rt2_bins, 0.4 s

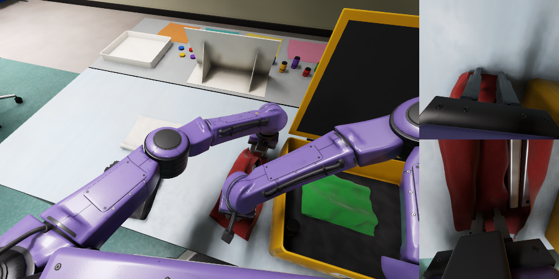R 280 -54 14, 0 0 -100, -10 -99 0, 21. L 532 -143 14, 5 -1 -100, -18 -98 0, 32. Base. Head 6 54. Camera 122 7 643, 58 6 -81, 10 -100 0

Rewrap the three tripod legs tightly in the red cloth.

0 128 128 127 128 128 128 170 128 128 129 128 128 128 177 128 128 128 128 128
